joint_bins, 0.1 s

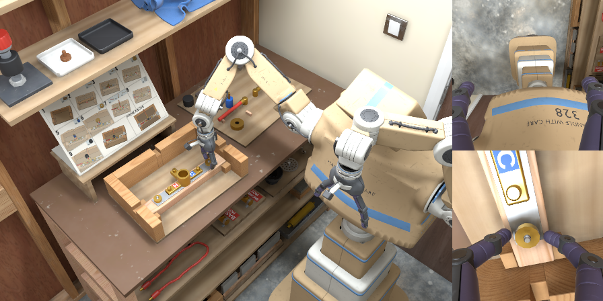R joints -3 131 -35 120 -37 19 -134, 215 -549 71, 0 0 -100, -33 -95 0, 39, tips 0 -28 146, 0 27 147. L joints 170 -11 -125 75 -66 87 -100, 280 44 395, 0 0 -100, 0 -100 0, 126, tips 0 75 146, 0 -74 147. Torso joints 486. Base. Camera 995 382 1446, -46 -49 -74, -70 72 -4

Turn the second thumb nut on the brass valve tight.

128 128 128 128 128 128 128 58 128 128 128 128 128 128 128 128 128 128 128 128 128 255 128 128 128 128 128 128 128 128 128 128
